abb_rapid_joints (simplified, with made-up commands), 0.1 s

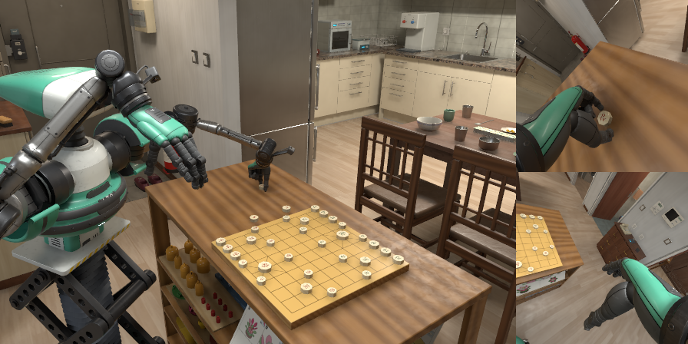R joints 120 46 -64 100 -97 107 -129, 466 -171 428, 0 0 -100, 100 0 0, 96, tips 15 -12 123, 21 106 124, 4 106 125, -13 107 122, -28 104 102. L joints 75 91 -85 88 62 -96 130, 324 651 16, 1 0 -100, 64 -77 1, 27, tips 16 -18 124, 15 -76 125, 6 -44 74, -10 -40 66, -21 -39 59. Torso joints 254. Base. Camera 892 -798 751, -35 85 -40, 93 37 -2
T_ROB_R: MoveAbsJ [120.4,45.6,-64.3,99.6,-96.7,107.4,-129.2], v10, fine, tool0;
T_ROB_R: g_MoveTo 96.0;
T_ROB_R: Set_thumb [14.9,-12.0,123.1];
T_ROB_R: Set_index [21.1,105.6,124.2];
T_ROB_R: Set_middle [3.9,106.3,125.3];
T_ROB_R: Set_ring [-12.6,106.7,121.6];
T_ROB_R: Set_little [-28.2,104.4,102.2];
T_ROB_L: MoveAbsJ [75.0,91.2,-85.3,88.1,62.0,-95.9,129.5], v10, fine, tool0;
T_ROB_L: g_MoveTo 26.9;
T_ROB_L: Set_thumb [15.5,-17.9,124.2];
T_ROB_L: Set_index [15.0,-75.9,125.1];
T_ROB_L: Set_middle [6.4,-43.7,74.4];
T_ROB_L: Set_ring [-9.9,-40.0,65.9];
T_ROB_L: Set_little [-21.1,-38.7,59.3];
Set_torso [253.7];
Set_base [0.0,0.0,0.0];

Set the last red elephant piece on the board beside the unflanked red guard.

T_ROB_L: MoveAbsJ [74.9,91.3,-85.4,88.0,62.0,-95.7,129.5], v10, fine, tool0;
T_ROB_L: g_MoveTo 23.1;
T_ROB_L: Set_thumb [14.5,-21.4,124.2];
T_ROB_L: Set_index [15.0,-72.9,125.1];
T_ROB_L: Set_middle [6.4,-44.0,74.4];
T_ROB_L: Set_ring [-9.9,-40.0,65.5];
T_ROB_L: Set_little [-20.8,-38.7,59.3];
Set_base [0.1,-0.1,0.0];
